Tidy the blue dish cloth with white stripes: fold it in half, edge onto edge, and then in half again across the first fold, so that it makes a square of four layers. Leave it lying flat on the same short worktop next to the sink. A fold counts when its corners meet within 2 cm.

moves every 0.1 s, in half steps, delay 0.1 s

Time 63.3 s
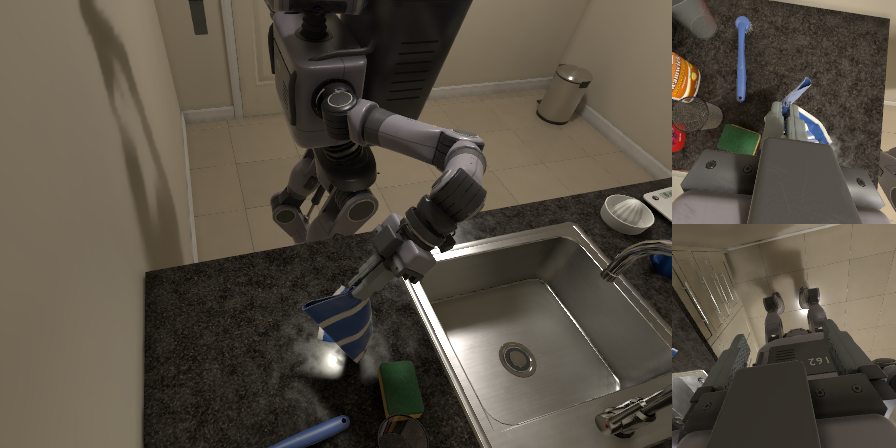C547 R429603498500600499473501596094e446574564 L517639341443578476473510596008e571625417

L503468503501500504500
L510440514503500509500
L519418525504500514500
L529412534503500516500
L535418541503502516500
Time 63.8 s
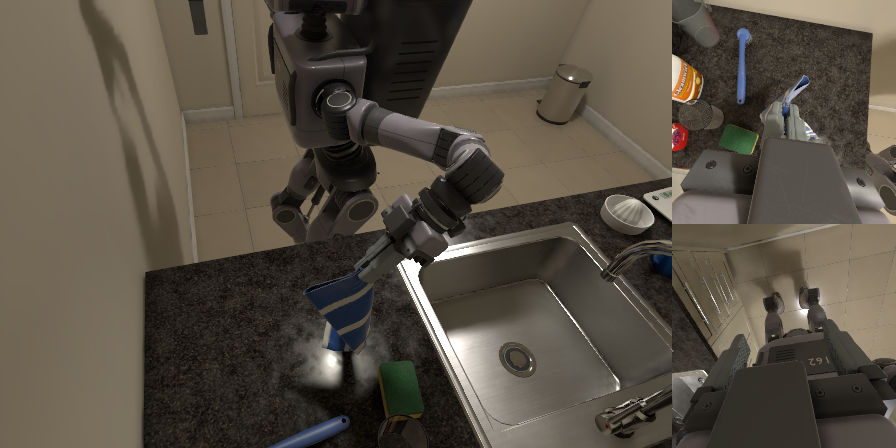C547 R429603498500600499473501596094e446574564 L519628344438575477472507596008e571622417

L535432541504502514500
L534446538505500512500e512484523
L524464529503500509500
L517478520
L508492509501502503500
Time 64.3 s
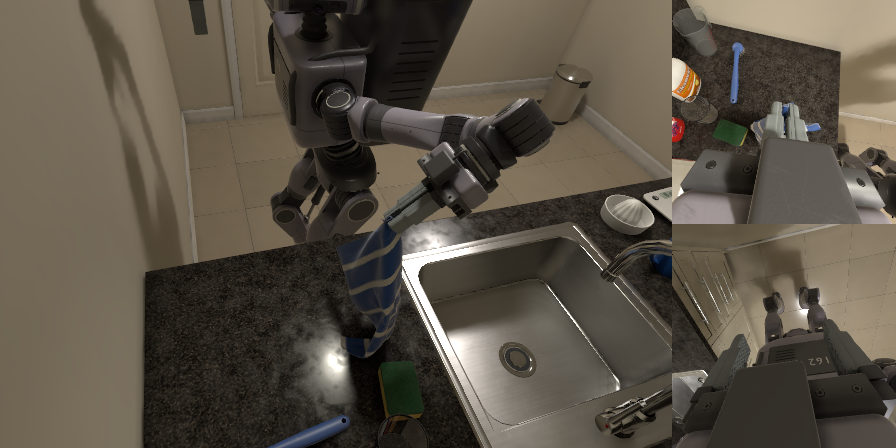C547 R429603498500600499473501596094e446573564 L527611354430568479472500596008e573618422

hold
hold
hold
hold
hold
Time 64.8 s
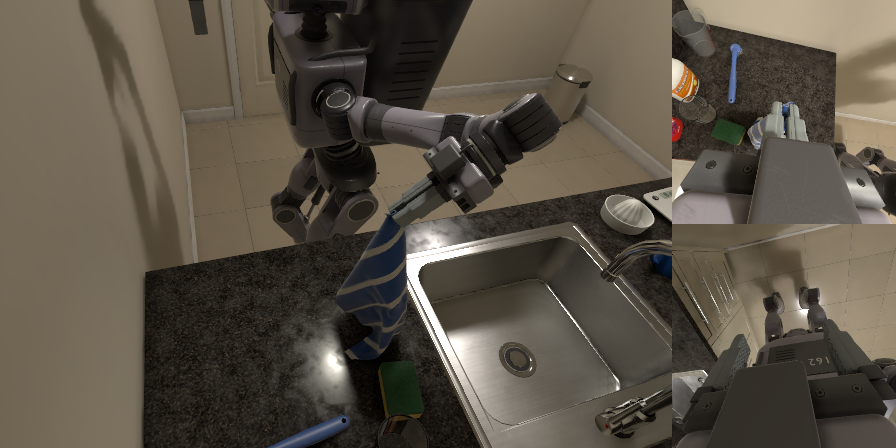C547 R429603498500600499473501596094e446573564 L528610355429567480473499596008e573618422

hold
hold
hold
hold
hold
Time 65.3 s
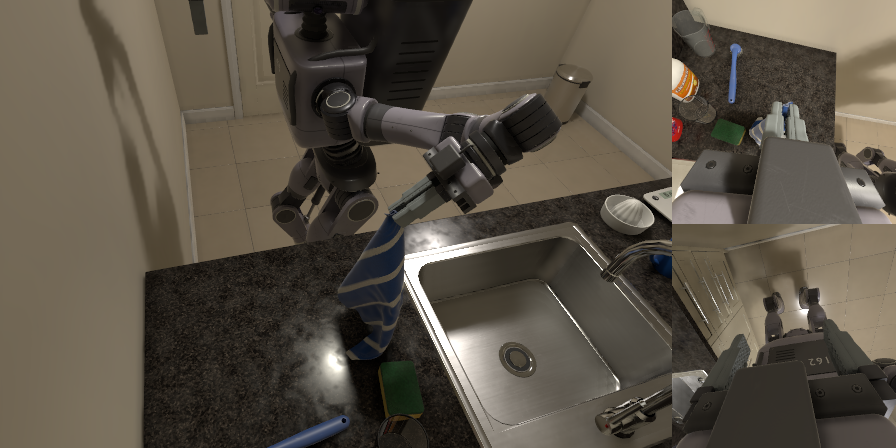C547 R429603498500600499473501596094e446573564 L528610355429567480473499596008e573618422

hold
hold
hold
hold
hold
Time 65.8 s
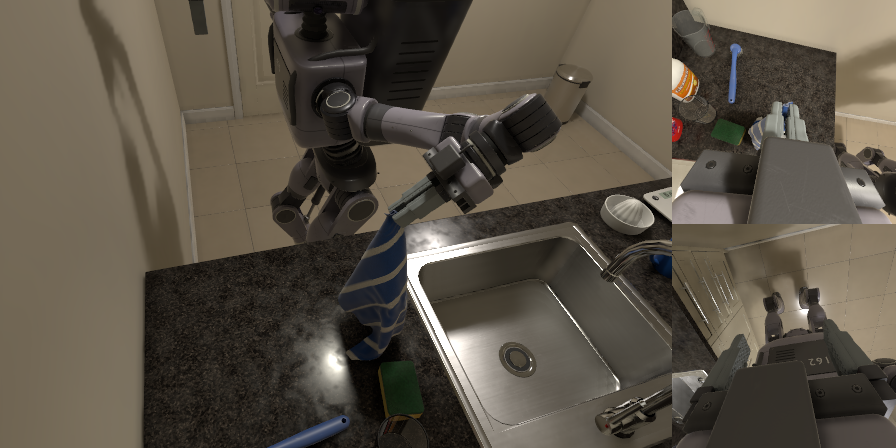C547 R429603498500600499473501596094e446573564 L528610355429567480473499596008e573618422

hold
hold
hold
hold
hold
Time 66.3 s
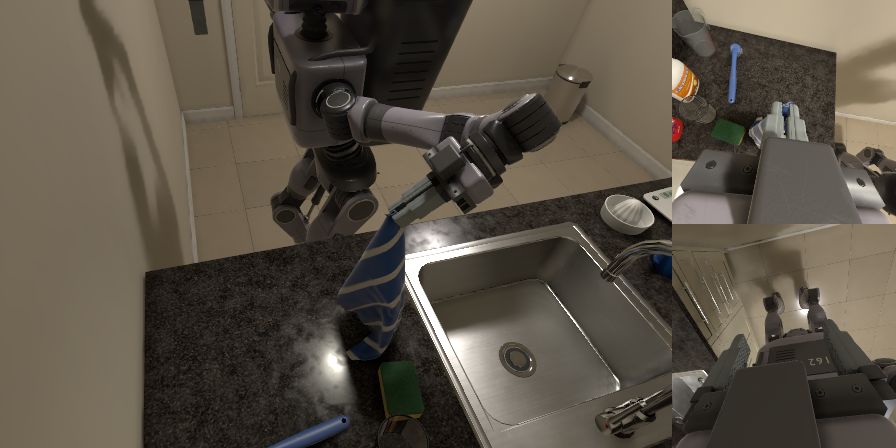C547 R429603498500600499473501596094e446573564 L528610355429567480473499596008e573618422

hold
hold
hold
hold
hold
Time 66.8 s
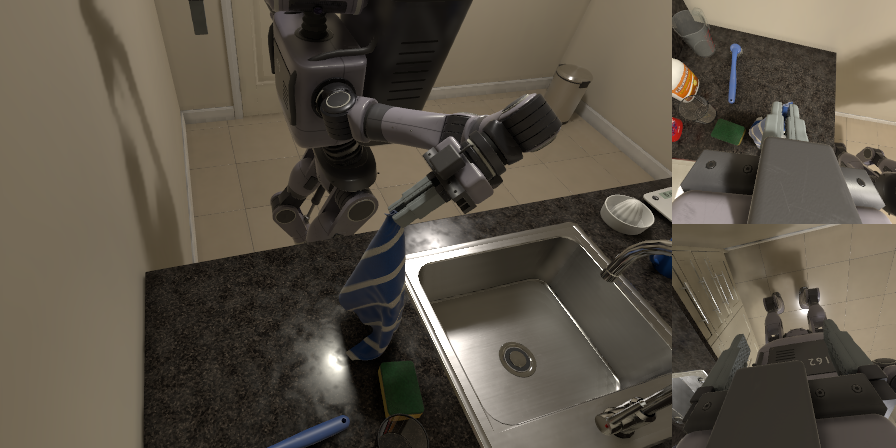C547 R429603498500600499473501596094e446573564 L528610355429567480473499596008e573618422

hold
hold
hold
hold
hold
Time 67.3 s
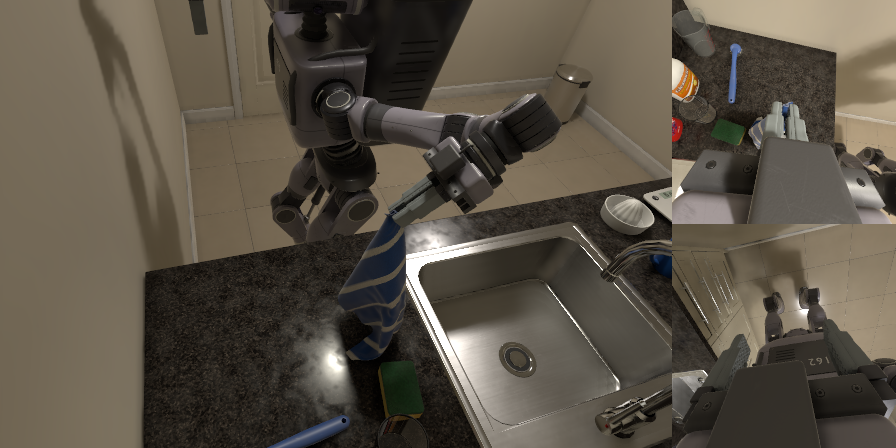C547 R429603498500600499473501596094e446573564 L528610355429567480473499596008e573618422

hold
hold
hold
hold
L493490502500498500500
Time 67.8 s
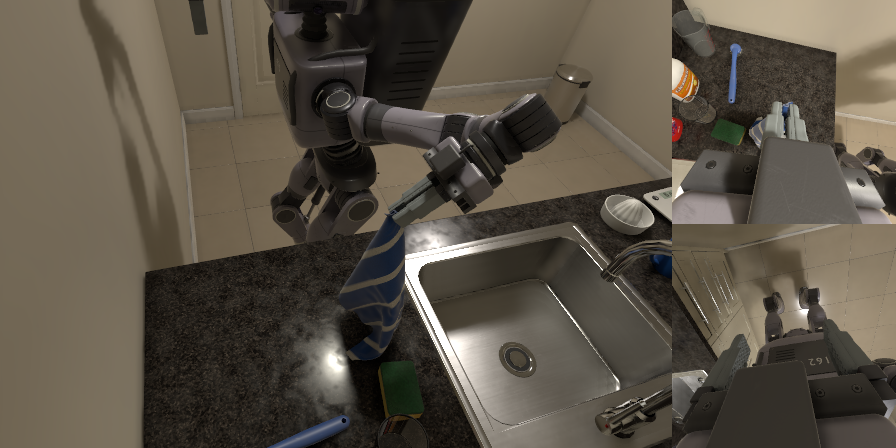C547 R429603498500600499473501596094e446573564 L528610355429567480473499596008e573618422

L484476505500496500500
L467456512500494500500
L450442518500492500500
L434436523500488500500
L424438526499486502500e485466500
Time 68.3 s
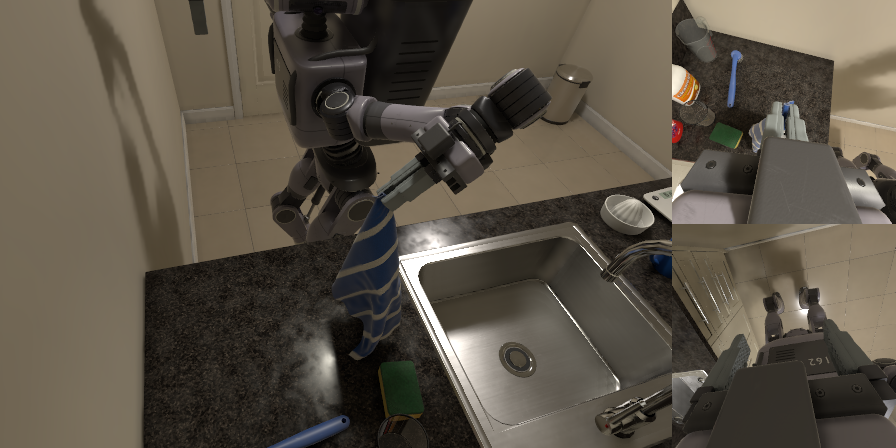C547 R429603498500600499473501596094e446573564 L522601357430567477468499595008e572613422

L415450529499484502500e484480491
L411466530500482500500e483486488
L406476533500480500500e481484488
L400480535499480502500e476478488
L395486538501480503500e473466493
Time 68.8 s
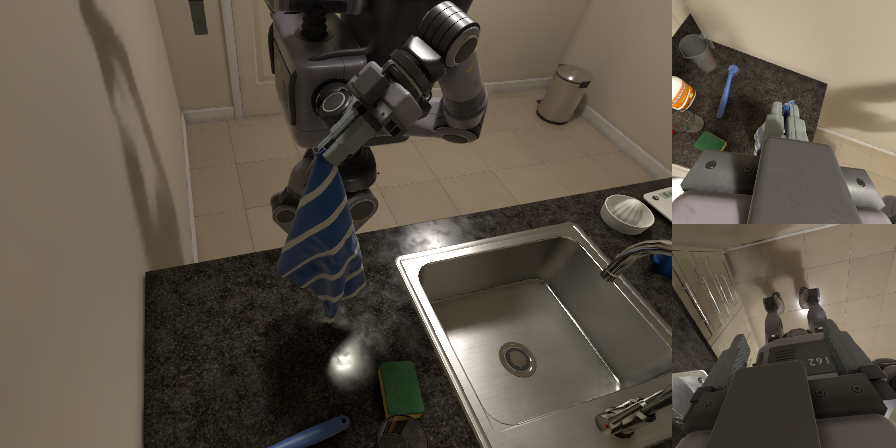C547 R429603498500600499473501596094e446573564 L499590365435568466453500588008e567606421

L394490537502480501500e465460491
L395492538500480500500e458456493
L398496537499480502500e451458489
L398498537499482502500e444458486
L398500537501484503500e434454489
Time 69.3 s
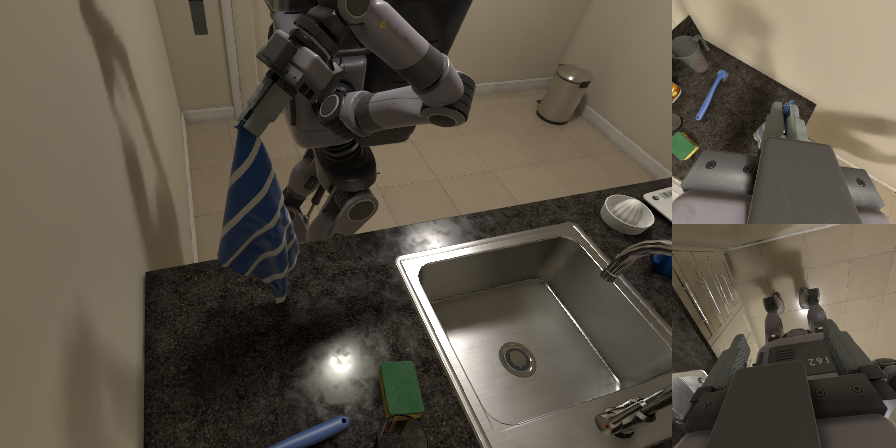C547 R429603498500600499473501596094e446573564 L471587374443567453437501578008e557595419

L398500537502484501500e425454491
L400498537500484500500e417460490
L405500535499486502500e414468487
L414502531499488502500e417478490
L429500526501490503500e428482494
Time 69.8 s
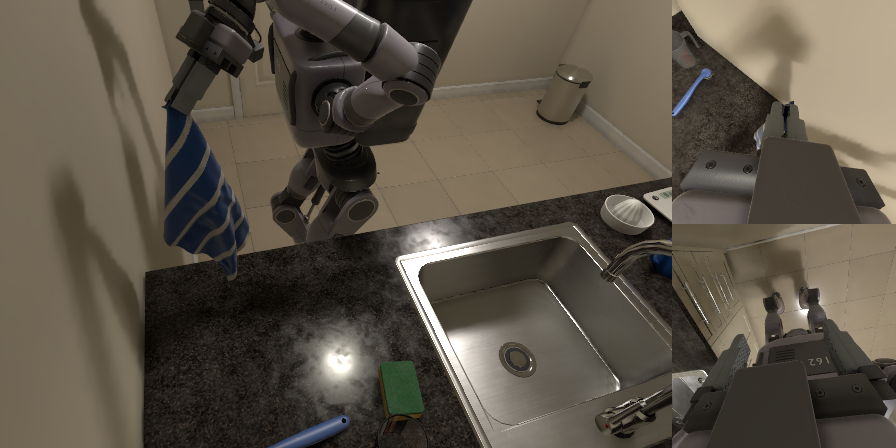C547 R429603498500600499473501596094e446573564 L444587384450567445426501567008e536583416

L445500520502492501500e442488498
L464498514500496500500e460492500
L478500510e477498499
L491500503e490500497
hold
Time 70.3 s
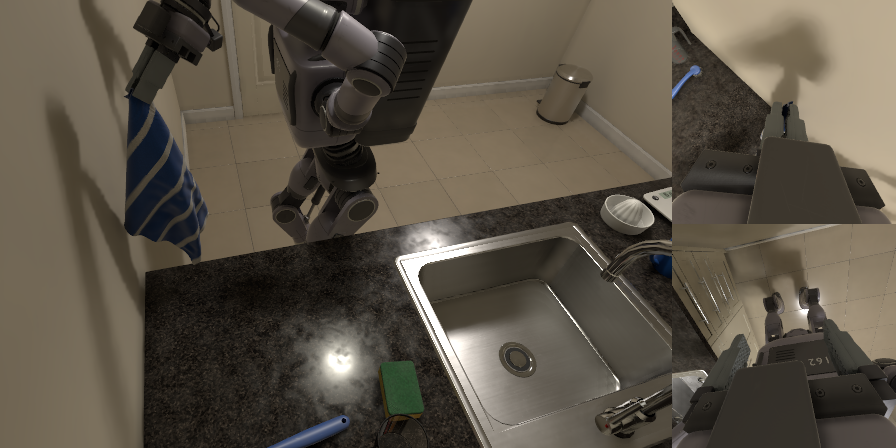C547 R429603498500600499473501596094e446573564 L431587389454567442422500563008e522580415

L500500500
hold
hold
hold
hold
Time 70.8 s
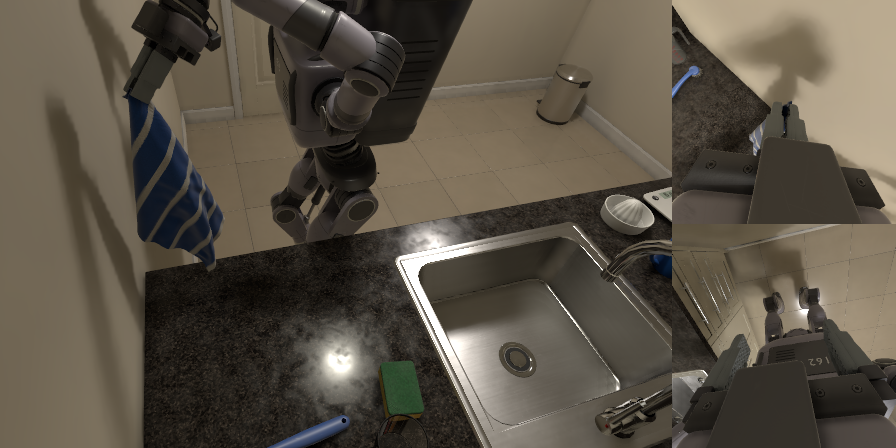C547 R429603498500600499473501596094e445573564 L431587389454567442422500563008e521580415

hold
hold
L500500500500498500500
hold
hold
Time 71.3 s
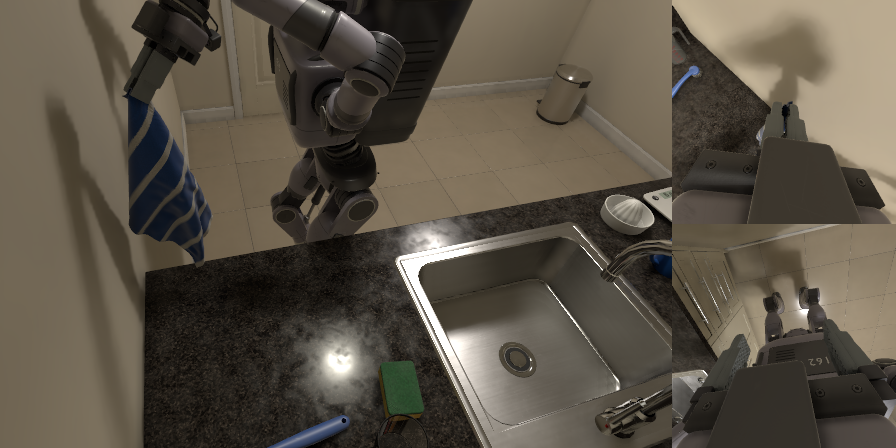C547 R429603498500600499473501596094e445573564 L431587389454567442422500562008e521580415

hold
hold
Le508490513
Le512484523
L507502498e515488518
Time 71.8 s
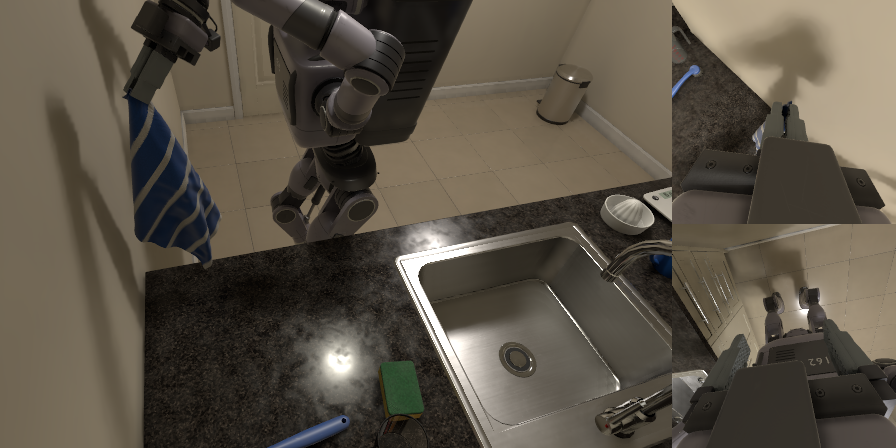C547 R429603498500600499473501596094e445573564 L430587389454567442422500562008e522579416

L516514490e521504500
L534532479
L559552466503500499500
L577566457505500497500
L582570455506500496500
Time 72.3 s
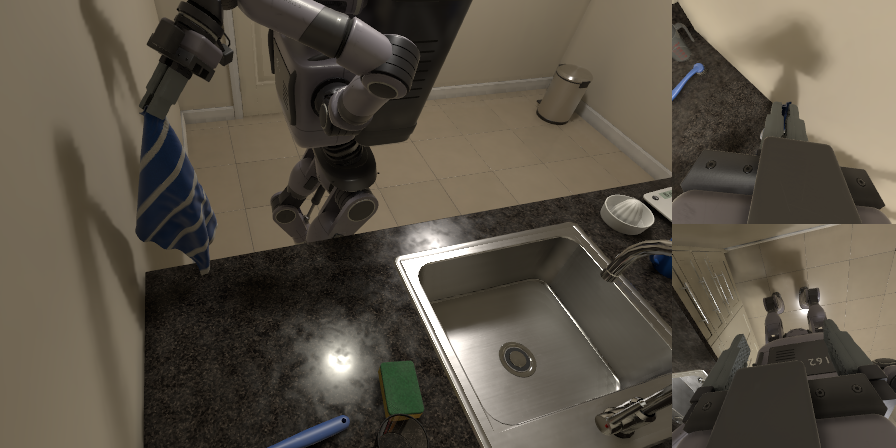C547 R429603498500600499473501596094e446573564 L438593385454568442422500562008e530583414

L582568455506500496500
L584568453506498494500
L585566452506498494500e550598470
L584562453507500492500e558574496
L584558455509500492500e563548518
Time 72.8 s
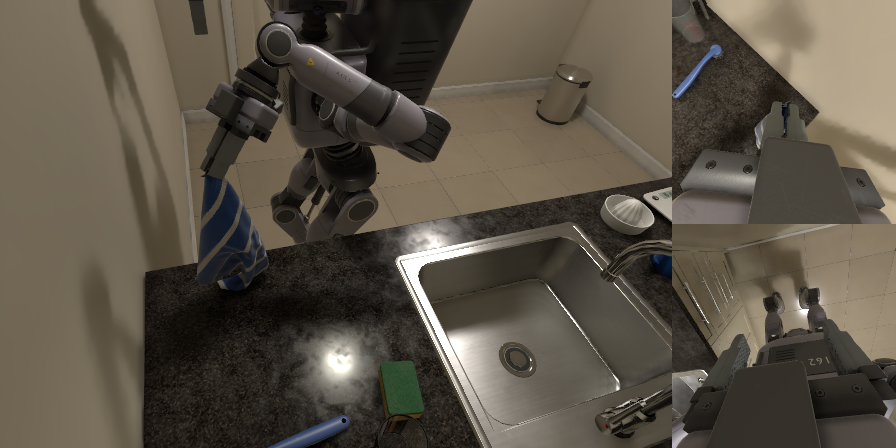C547 R429603498500600499473501596094e446573564 L460612373456572446422499562008e547608403

L589558453511498491500e566532531
L589562453512498489500
L587568452512498489500
L584570455514498490500
L581572457514496488500
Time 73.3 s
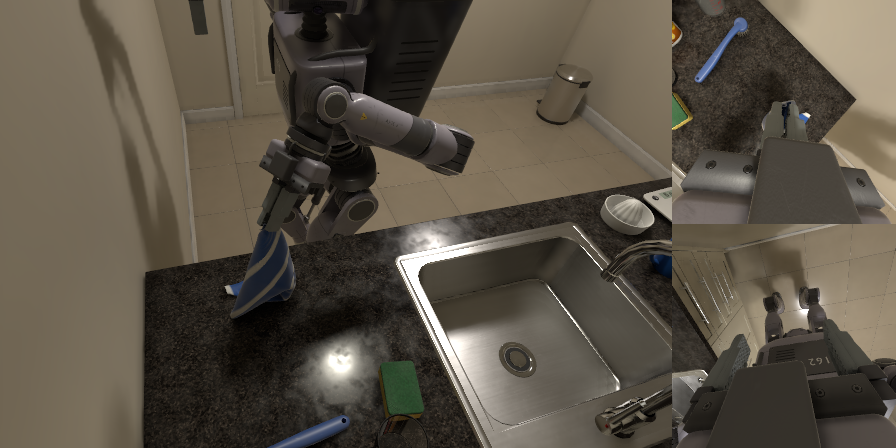C547 R429603498500600499473501596094e445573564 L482628361462580453422500563008e563618410

L579574458517494487500
L574578459519494485500
L574580461520492483500
L571582462520492483500
L568584463520492483500
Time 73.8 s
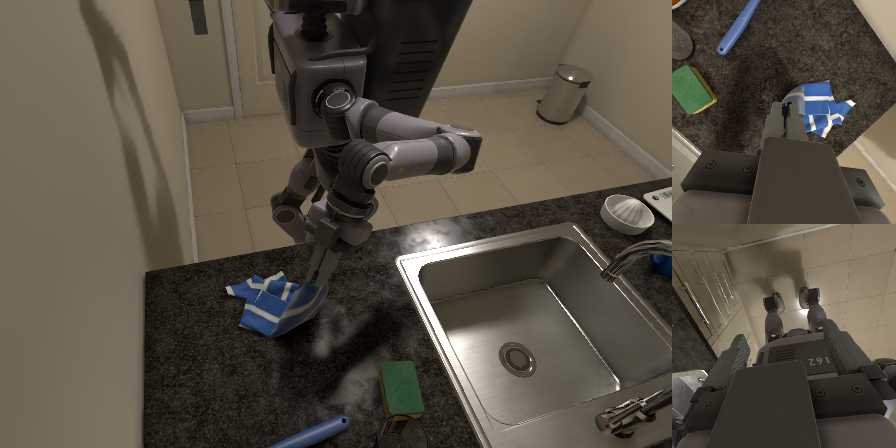C547 R429603498500600499473501596094e446573564 L503649350474591466419499559008e568621415

L564588464522492484500
L564590464524492485500
L561590467524492485500
L558588468524490485500
L549582472522492484500
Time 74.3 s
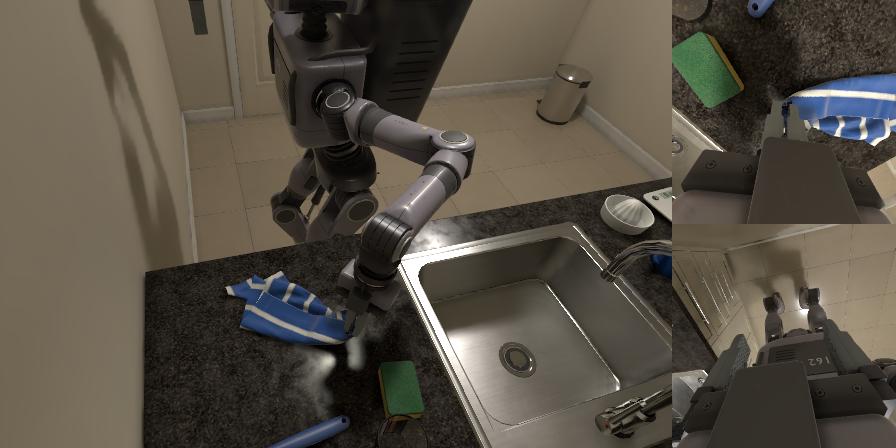C547 R429603498500600499473501596094e446573564 L521672340490598485415499553008e565623410

L538568479519494487500
L526546485513494492500
L515526492508496496500
L505510497
hold
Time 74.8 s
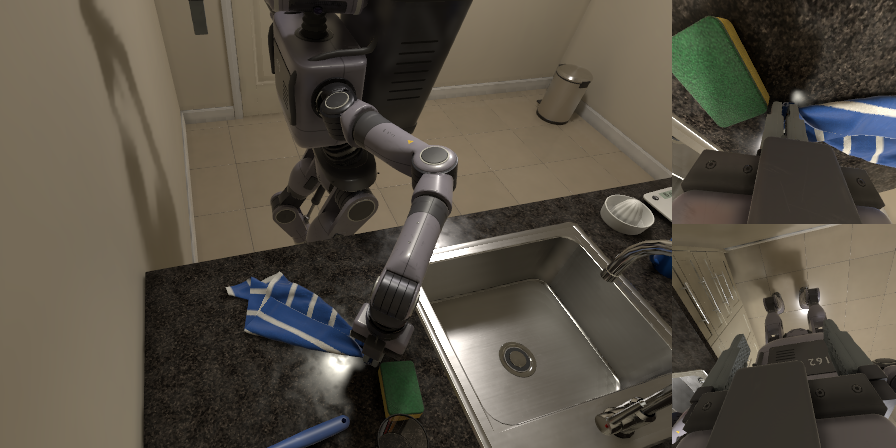C547 R429603498500600499473501596094e446573564 L530688336499600500412499548008e556626403

L500500500
hold
hold
L496504501
L491506503500500500514
L489504503
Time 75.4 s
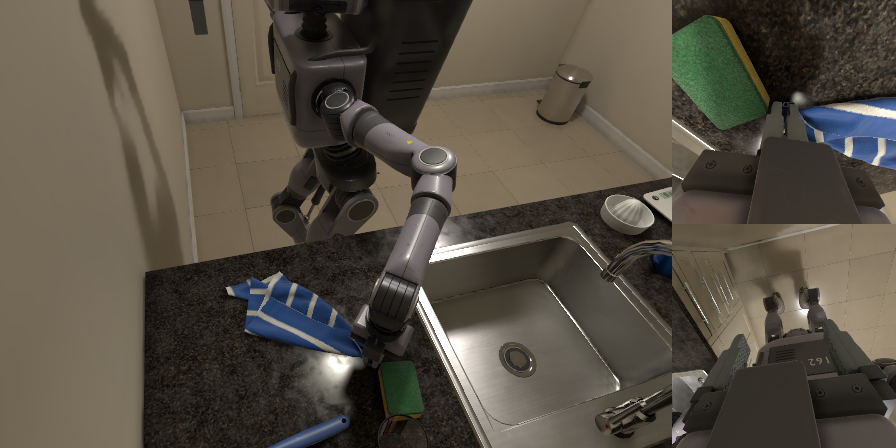C547 R429603498500600499473501596094e446573564 L530689336500600500412500548008e556626403

L491498503500500500519
L495484503
L499470502500500500513
L497458501
L495454503
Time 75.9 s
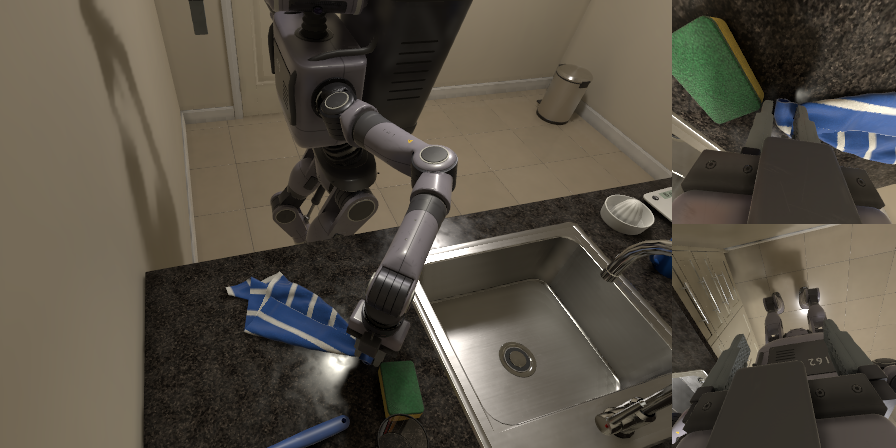C547 R429603498500600499473501596094e446573564 L528685336500600500412500548028e556626403

L492458504500506500500
L486462510500514500500
L460460527500524500500
L433458546500534500503
L417466555500540500500
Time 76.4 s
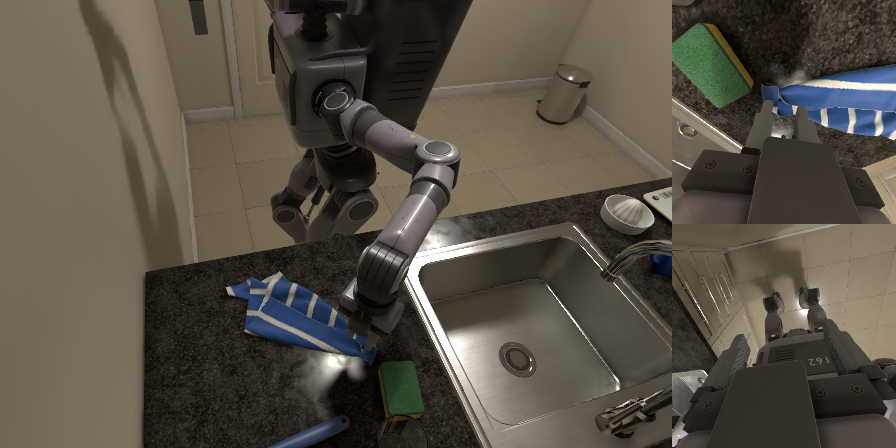C547 R429603498500600499473501596094e446573564 L521673340500600500419500559028e557623404

L412478558500540500500
L409488561500540500500
L407494561500540500500
L410502559500540500500
L412508558502538501500
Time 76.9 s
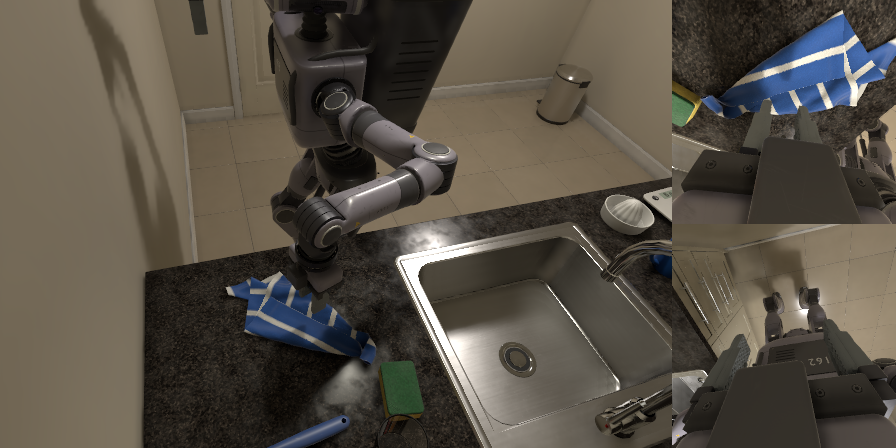C547 R429603498500600499473501596094e446573564 L497669356500600500446500584031e554623402

L420512552502534501500
L431516545500530500500
L452518531500522500500
L472516516500514500500
L487510506
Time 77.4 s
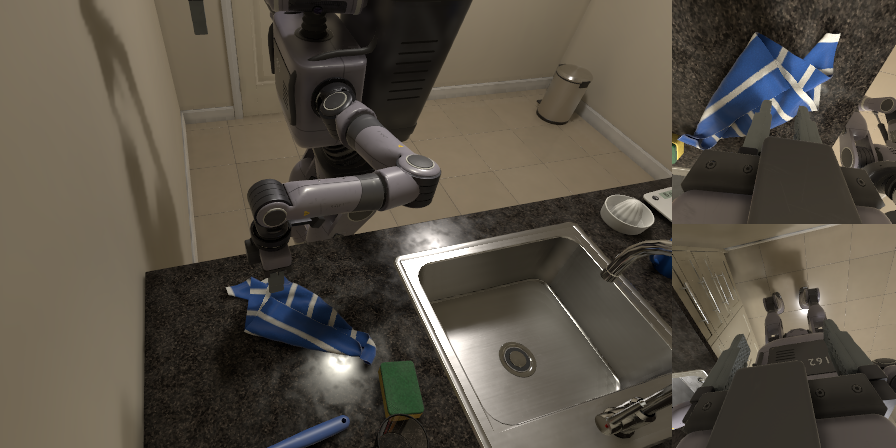C547 R429603498500600499473501596094e446573564 L480673368501600500471500596031e546627397

hold
hold
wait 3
L501498498
hold
hold
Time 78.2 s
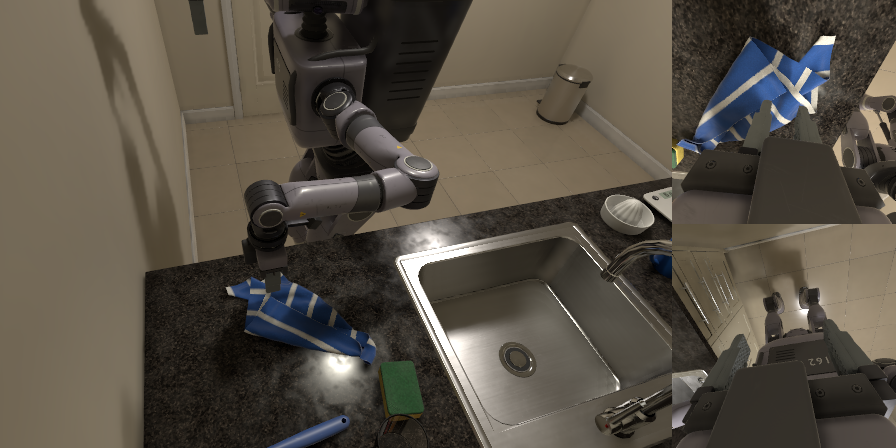C547 R429603498500600499473501596094e446573564 L479673368500600500472500596031e545627396

hold
L501514496500498500496
L504540489500496500500
L508560482500494500500
L508570482500492500500
L506562487500494500500
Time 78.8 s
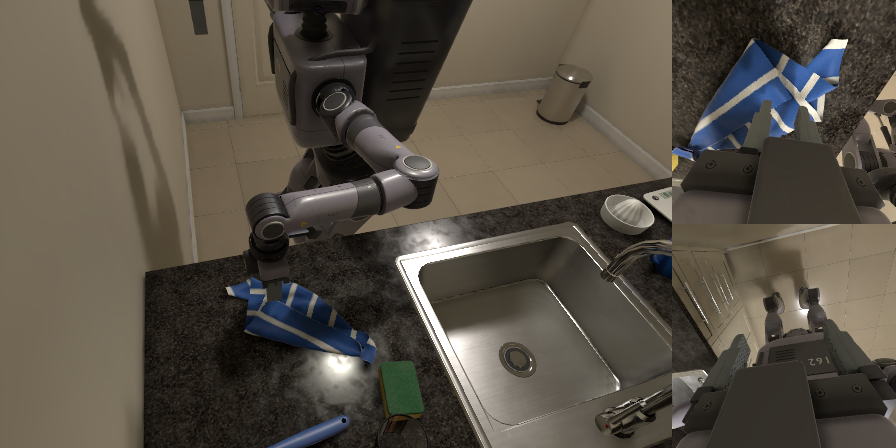C547 R429603498500600499473501596094e446573564 L480681366501600500470500595031e545627396

L504544493
L501524498
L500512500
L500506500
L500504500
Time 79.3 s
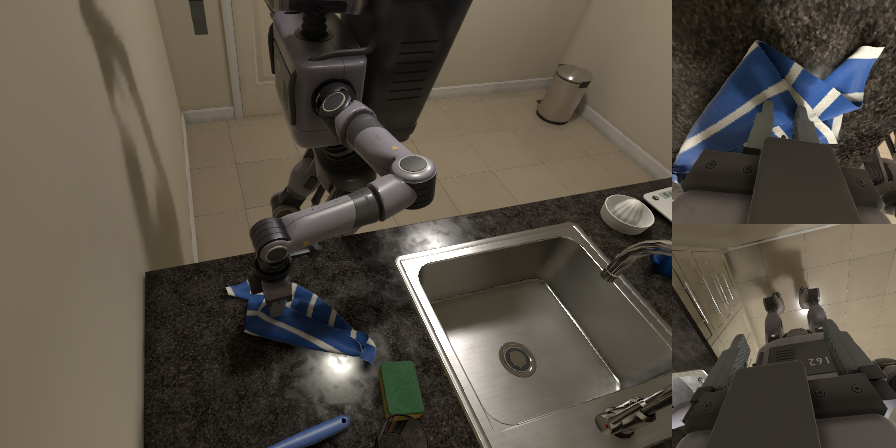C547 R429603498500600499473501596094e446573564 L481691364501600500467500594027e545627396

hold
L500504500
L499504502500498500490
L499504504500498500490
L498504506500500500490
L498504508
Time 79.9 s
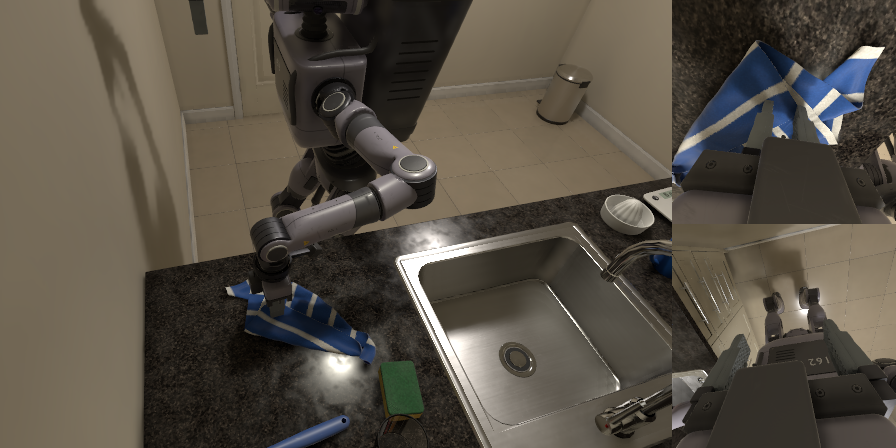C547 R429603499500600499473501596094e446573564 L481691364500600500466500594027e545627396

L498504508502500501490
L498504506502500501491
L498504508500500500491
L498504508
L498504506501500498495
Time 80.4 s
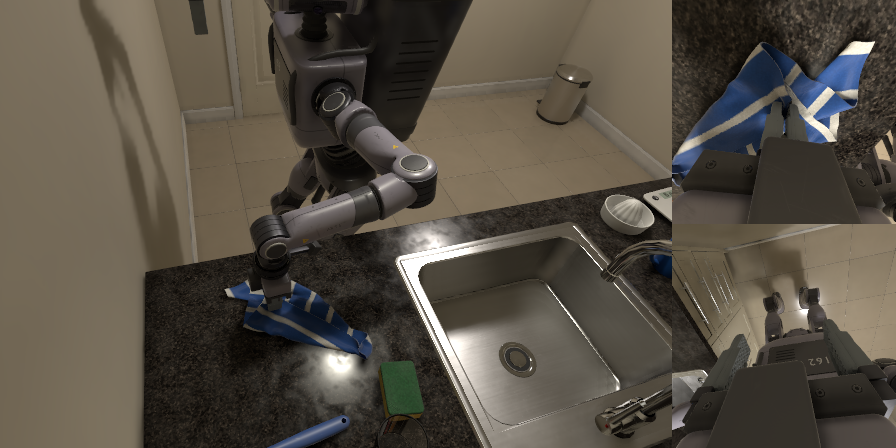C547 R429603499500600499473501596094e446573564 L480691366500600500466500594008e545627396

L499504504
L499504504
hold
hold
hold
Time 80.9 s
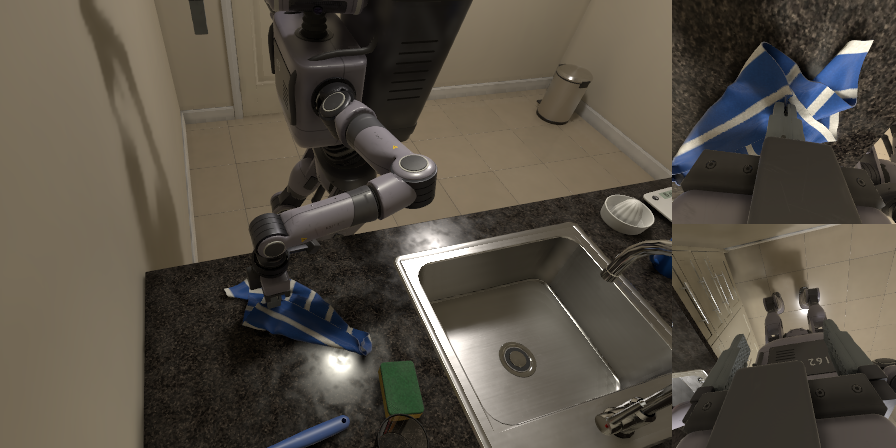C547 R429603499500600499473501596094e446573564 L480691367500600500466500594003e545627396

hold
hold
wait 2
L501494498
L500480494502502501500
L498464487502504501500
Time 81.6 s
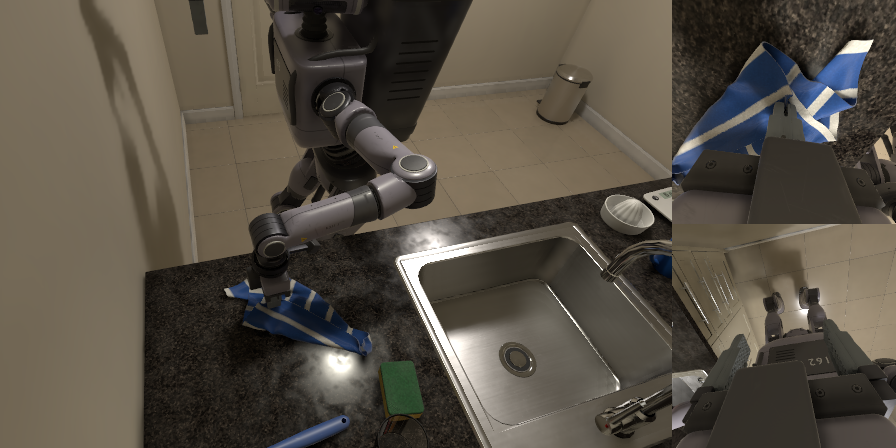C547 R429603498500600499473501596094e446573564 L480691367500600500466500594003e545627396

L497454478500508500500
L495454471500510500500
L495462471500508500500
L497478482
L500492494498502499500
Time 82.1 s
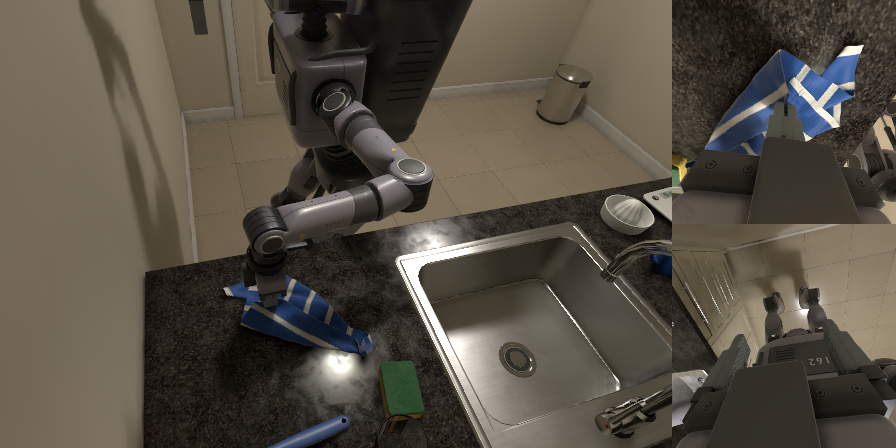C547 R429603498500600499473501596094e446573564 L479680361500600501472499596003e542628395

hold
hold
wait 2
L500502500
hold
hold
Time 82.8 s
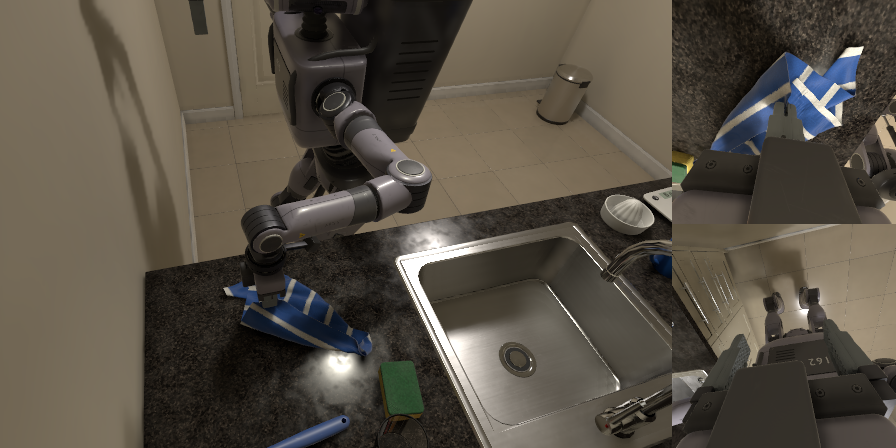C547 R429603498500600499473501596094e446573564 L479679360500600500473500596003e542629395

hold
L496492486500508500500
L494482467498518499500
L488478446496530501500
L484478432494536500500
L482488425492540499500
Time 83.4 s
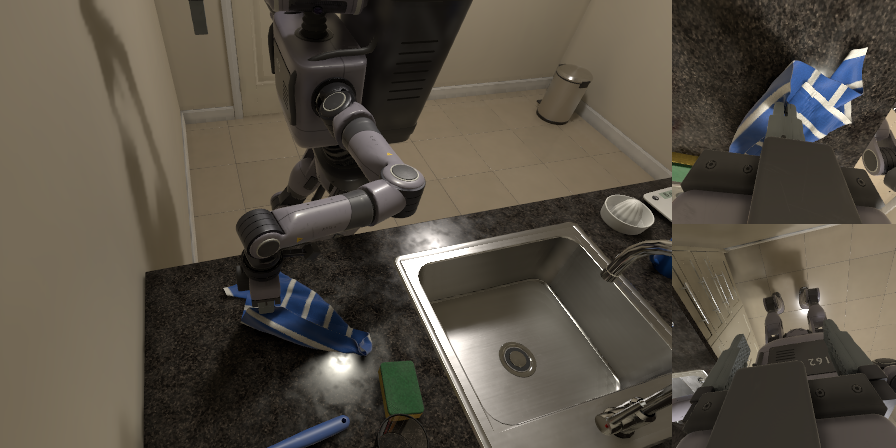C547 R429603498500600499473501596094e446573564 L477676353500600499485501599003e538631393

L478502424489542501500
L474514424485542501500
L471522426485542501500
L470530430484544503500
L470536436484544505500
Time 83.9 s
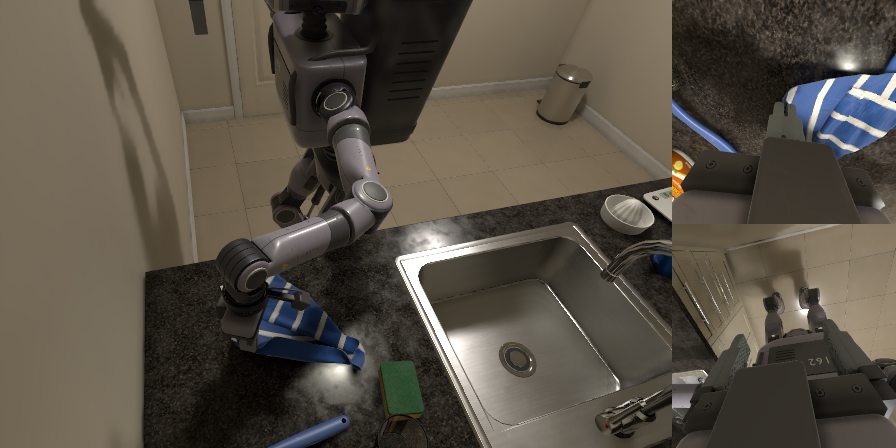C547 R429603498500600499473501596094e446573564 L471677334498600491523509597003e522639389

L473540447486534504500
L477542459491524503500
L485534474493512502500
L494524487
L499512496
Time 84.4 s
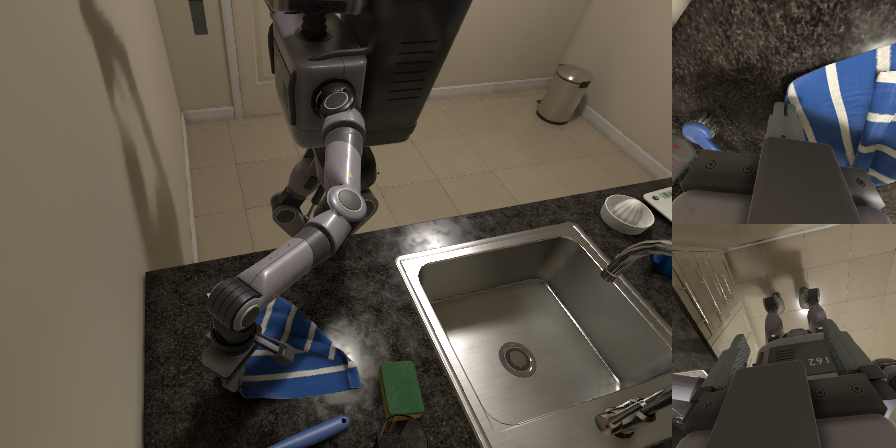C547 R429603498500600499473501596094e446573564 L465688322491598484547518586003e511643389

hold
hold
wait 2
L500500500500500500517
hold
hold
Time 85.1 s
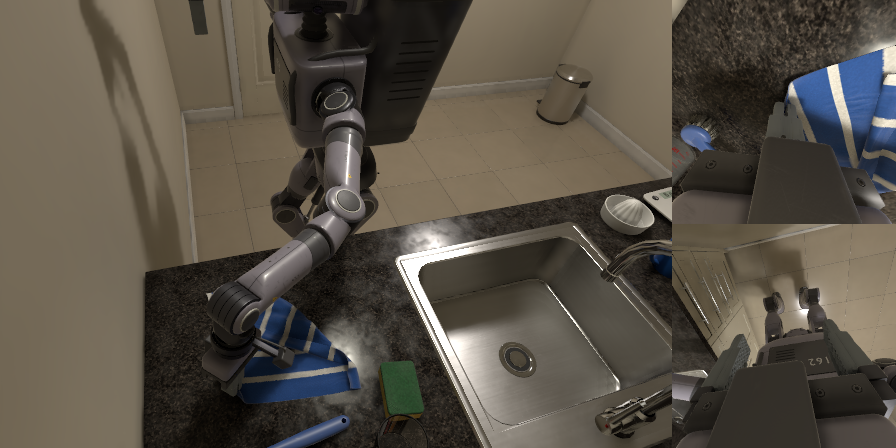C547 R429603498500600499473501596094e446573564 L465689321491598483547519586003e511643389

hold
hold
hold
hold
L497496497
L496494492
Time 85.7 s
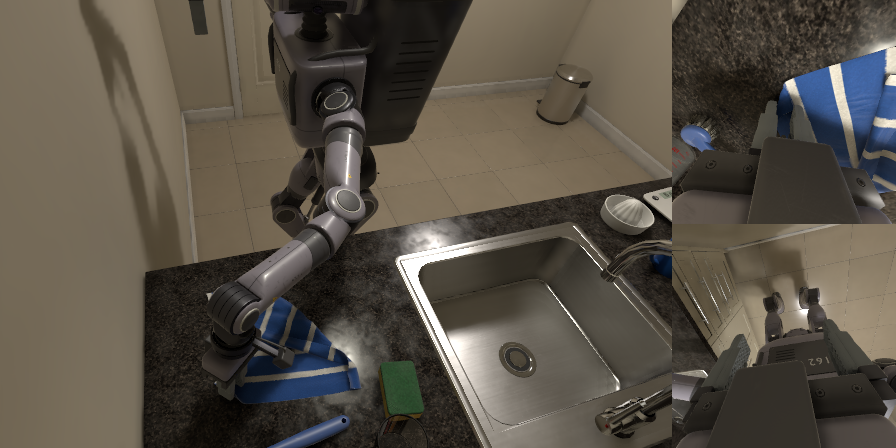C547 R429603498500600499473501596094e446573564 L465689321491598483547519586020e511643389

L492494487499500502500
L493496483497500501500
L491504482
L492512485
L492516487
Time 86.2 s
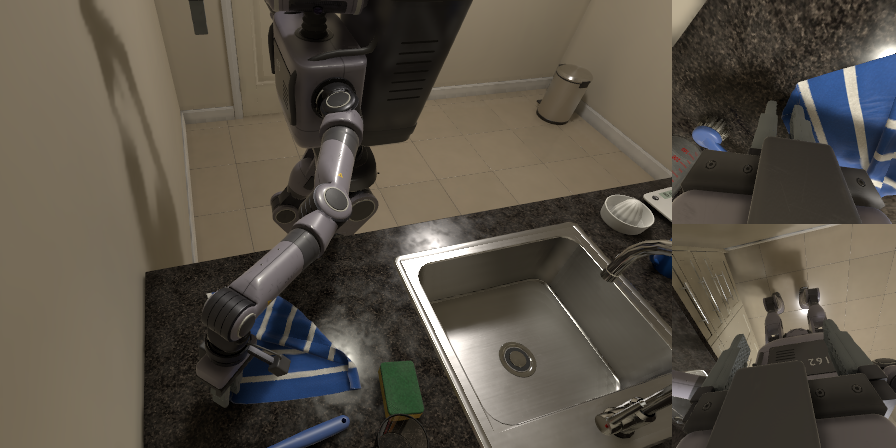C547 R429603498500600499473501596094e446573564 L463689317490598483547520586020e504642390

L495516490
L497512495
hold
L501496498
L501484498
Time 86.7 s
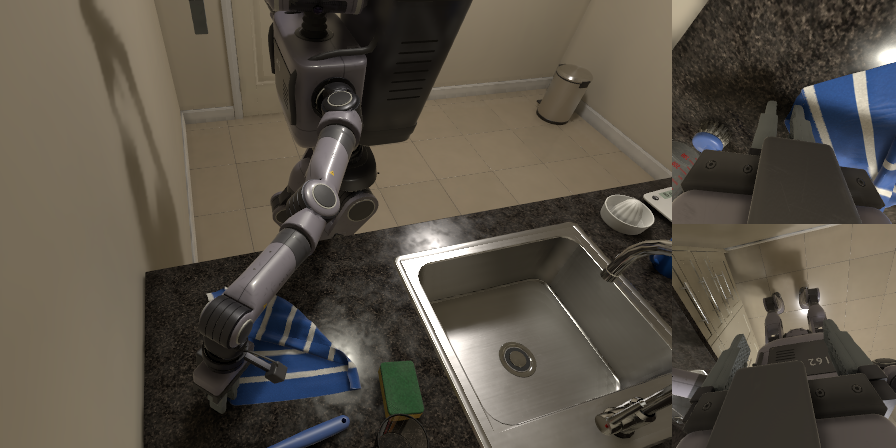C547 R429603499500600499473501596094e446573564 L462691316490598483548520586020e498641391

L501466503
L503454509500498500508
L506456513502490501500
L507466519504480501500
L507470544510464501500
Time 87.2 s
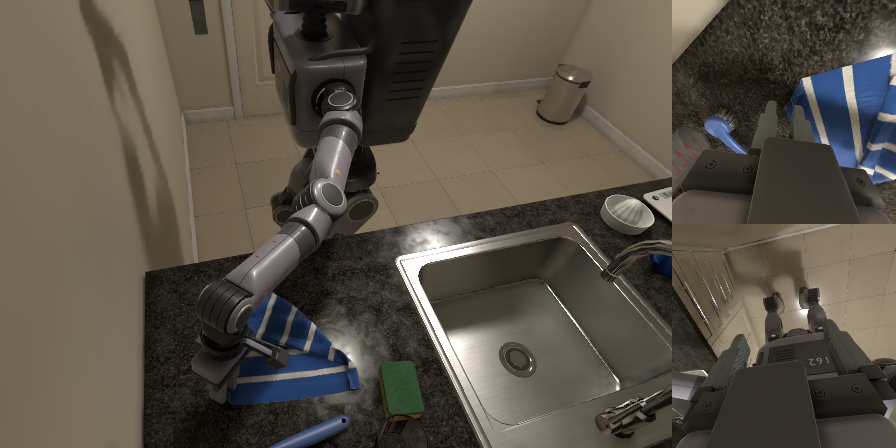C547 R429603498500600499473501596094e445573564 L463681318491598483543519588020e501639390

L513470571515448499500e565502494
L518472590517440499500
L520480603520434498500
L518490602520436498500
L514500593517440499500
